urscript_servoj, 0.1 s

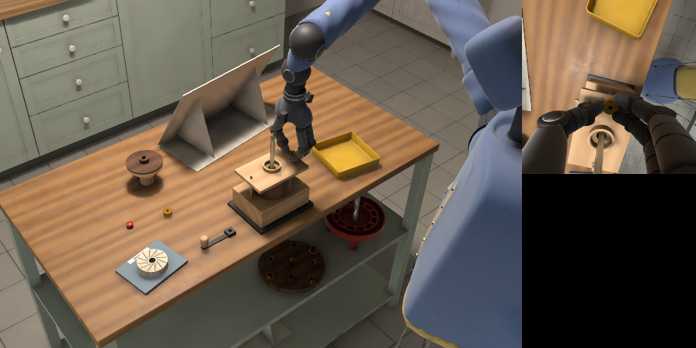R joints 127 38 -123 126 -67 17 5, 620 -188 1018, 0 0 -100, -98 21 -1, 14, tips 0 -20 175, 15 17 177, -15 16 177. Torso joints 660. Camera 24 1093 2122, 36 -67 -64, -87 -49 1
servoj([2.2137, 0.6635, -2.1503, 2.1977, -1.1640, 0.3022, 0.0875])
rq_move(232)
set_thumb([0.000, -0.020, 0.175])
set_index([0.015, 0.017, 0.177])
set_middle([-0.015, 0.016, 0.177])
set_torso([0.660])

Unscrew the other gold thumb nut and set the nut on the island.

servoj([2.2320, 0.6548, -2.1756, 2.1984, -1.1390, 0.3077, -0.3196])
rq_move(255)
set_thumb([0.000, -0.010, 0.171])
set_index([0.015, 0.009, 0.174])
set_middle([-0.015, 0.009, 0.175])
